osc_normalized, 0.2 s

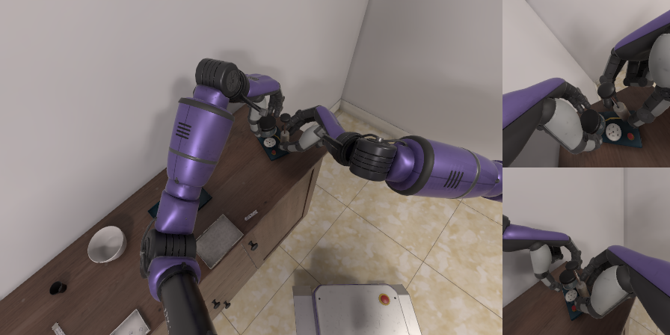R 772 286 75, 25 70 -67, 94 -34 0, 49, tips 27 42 217, 42 117 219, 11 117 218, -18 73 103, -39 71 93. L 857 362 70, 0 0 -100, -83 56 0, 88, tips 32 -25 218, 41 -139 219, 10 -139 219, -17 -70 104, -38 -70 94. Camera 251 346 747, 51 9 -85, -1 -99 -11

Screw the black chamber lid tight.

[0.000, 0.000, 0.000, 0.000, 0.000, 0.000, 0.38, 0.000, 0.023, 0.003, 0.000, 0.000, 0.000, 0.000, 0.000, 0.000, 0.001, 0.002, 0.024, -0.004, 0.002, 0.028, 0.000, 0.000, 0.000, 0.000, 0.000, 0.000, -0.04, -0.010, -0.003, 0.000, -0.001, 0.007, -0.003, 0.000, 0.008, 0.003, 0.000, -0.007, 0.016, 0.005, 0.010, 0.038]
